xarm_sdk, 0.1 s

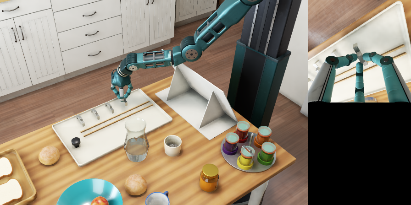R 444 -383 62, 0 0 -100, -38 92 0, 15, tips 0 -15 151, 15 9 152, -13 8 151. Base. Camera 1207 709 1155, -51 -57 -65, -75 67 0
arm.set_servo_cartesian([443.9, -383.0, 62.1, -179.9, 0.2, -157.4])
arm.set_gripper_position(86)
arm.move_thumb(0.0, -14.6, 151.1)
arm.move_index(14.9, 8.6, 151.9)
arm.move_middle(-13.4, 7.7, 150.9)
base.move(0.0, 0.0, 0.0)

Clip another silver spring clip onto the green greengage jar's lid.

arm.set_servo_cartesian([460.4, -349.5, 69.9, -179.9, 0.3, -159.4])
arm.set_gripper_position(0)
arm.move_thumb(0.0, -11.7, 149.6)
arm.move_index(8.6, 5.0, 148.8)
arm.move_middle(-8.9, 5.0, 149.4)
base.move(-0.1, 0.0, 0.0)
